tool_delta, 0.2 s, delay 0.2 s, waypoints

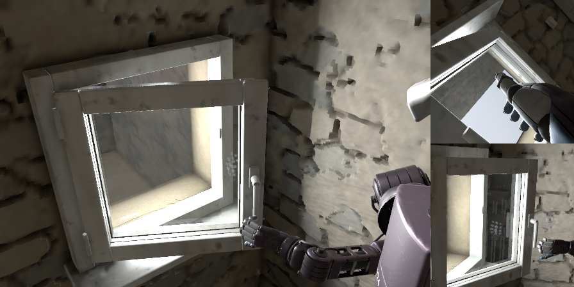R 105 698 837, -11 -2 99, -99 -1 -11, 0, tips 54 80 67, 20 68 88, 4 71 93, -11 66 89, -26 57 77. Camera 1898, -1 47 88, 100 2 0

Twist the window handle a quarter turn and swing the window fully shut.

R505506515t500500500i500501500m500500500r500501501l500500500
